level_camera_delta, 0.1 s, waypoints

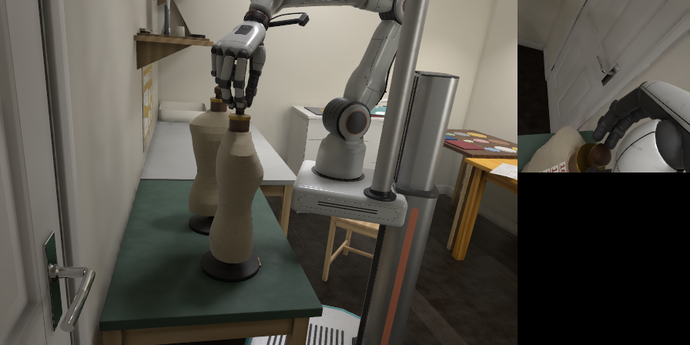R -30 138 955, -1 100 0, -46 0 -89, 37, tips 21 37 176, 34 96 178, 9 96 178, -14 57 94, -30 56 84. Base. Camera 608, 3 32 95, 100 -8 0

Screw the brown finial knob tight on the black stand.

R499500501500436499501t500500500i500500500r500500499l500500499 B500500500
